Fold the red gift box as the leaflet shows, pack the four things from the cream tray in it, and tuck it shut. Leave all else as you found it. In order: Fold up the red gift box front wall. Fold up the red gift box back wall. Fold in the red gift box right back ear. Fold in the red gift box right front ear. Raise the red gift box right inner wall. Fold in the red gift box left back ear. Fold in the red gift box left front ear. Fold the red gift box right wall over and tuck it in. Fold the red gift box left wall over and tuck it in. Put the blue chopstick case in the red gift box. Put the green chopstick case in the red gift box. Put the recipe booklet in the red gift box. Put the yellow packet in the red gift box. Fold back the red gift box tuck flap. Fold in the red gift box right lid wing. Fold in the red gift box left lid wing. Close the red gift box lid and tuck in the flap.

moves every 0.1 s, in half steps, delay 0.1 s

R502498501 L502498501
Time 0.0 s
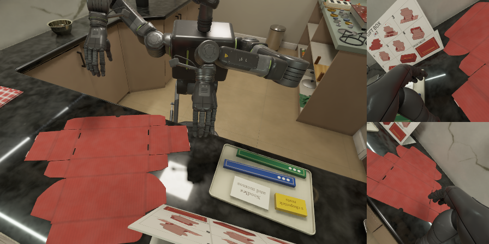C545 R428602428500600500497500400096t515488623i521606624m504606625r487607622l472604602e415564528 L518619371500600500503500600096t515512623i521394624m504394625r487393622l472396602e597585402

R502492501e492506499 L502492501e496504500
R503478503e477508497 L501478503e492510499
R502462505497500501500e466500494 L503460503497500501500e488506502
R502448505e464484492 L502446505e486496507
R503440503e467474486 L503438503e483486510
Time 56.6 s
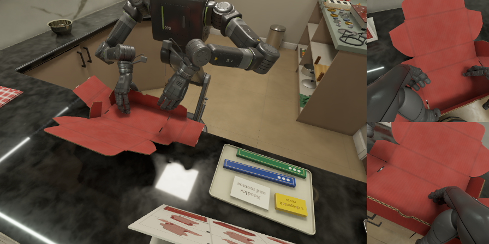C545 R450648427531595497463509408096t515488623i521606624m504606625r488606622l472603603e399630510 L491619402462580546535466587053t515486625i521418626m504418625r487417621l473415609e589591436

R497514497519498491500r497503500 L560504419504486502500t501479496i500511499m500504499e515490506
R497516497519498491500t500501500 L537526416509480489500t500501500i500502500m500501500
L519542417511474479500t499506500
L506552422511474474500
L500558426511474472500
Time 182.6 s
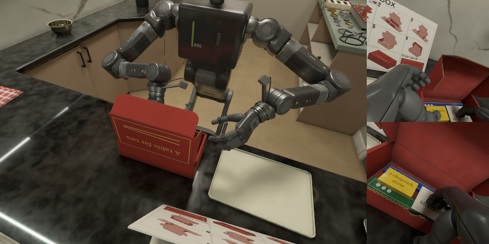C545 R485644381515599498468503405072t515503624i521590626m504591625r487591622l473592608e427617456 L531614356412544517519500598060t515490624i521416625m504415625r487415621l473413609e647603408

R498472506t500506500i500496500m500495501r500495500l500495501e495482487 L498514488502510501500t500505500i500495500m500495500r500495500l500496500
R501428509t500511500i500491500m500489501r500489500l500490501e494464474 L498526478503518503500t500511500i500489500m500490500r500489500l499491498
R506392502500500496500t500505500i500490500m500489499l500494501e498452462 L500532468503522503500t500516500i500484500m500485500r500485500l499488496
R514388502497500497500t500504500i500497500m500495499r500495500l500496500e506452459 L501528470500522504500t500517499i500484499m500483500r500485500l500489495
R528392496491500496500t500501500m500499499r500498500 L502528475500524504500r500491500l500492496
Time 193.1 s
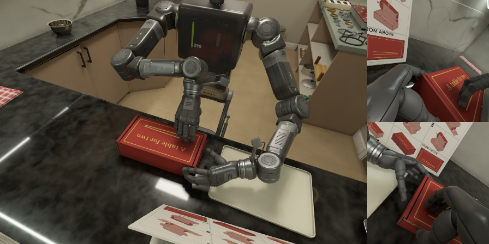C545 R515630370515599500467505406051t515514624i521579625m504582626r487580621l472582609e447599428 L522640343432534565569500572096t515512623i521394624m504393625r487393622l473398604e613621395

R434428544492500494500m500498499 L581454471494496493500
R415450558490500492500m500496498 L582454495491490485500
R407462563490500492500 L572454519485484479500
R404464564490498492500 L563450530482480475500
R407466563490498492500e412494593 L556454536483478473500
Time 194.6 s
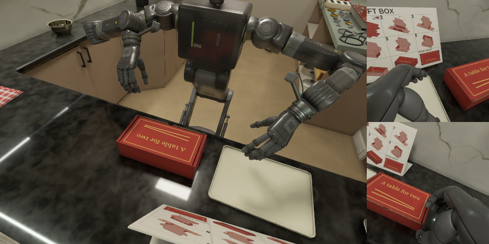C545 R467606401529594482468491406050t515514624i521579625m504580625r487580621l472582609e404592483 L559616351441577526540500592096t515512623i521394624m504393625r487393622l473398604e656586413

hold
hold
R498500499
R499502497
hold
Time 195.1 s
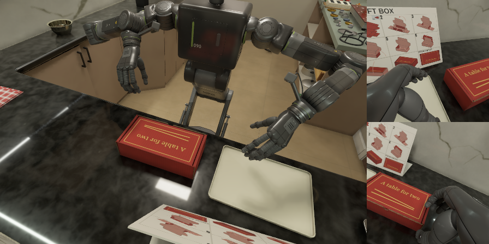C545 R467606401529594481468491406050t515514624i521579625m504580625r487580621l472582609e405592482 L559616351441577526540500592096t515512623i521394624m504393625r487393622l473398604e656586413

hold
hold
hold
hold
hold
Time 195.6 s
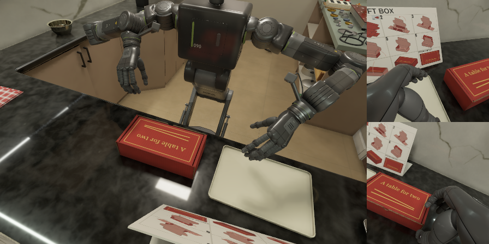C545 R467606401529594482468491406050t515514624i521579625m504580625r487580621l472582609e405592482 L559616351441576526540500591096t515512623i521394624m504393625r487393622l473398604e656586413

hold
hold
hold
hold
hold
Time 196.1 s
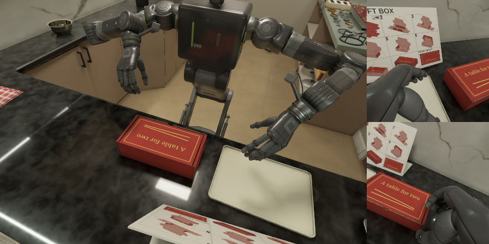C545 R467606401529594482468491406050t515514624i521579625m504580625r487580621l472582609e405592482 L559616351441576526540500591096t515512623i521394624m504393625r487393622l473398604e656586413

done
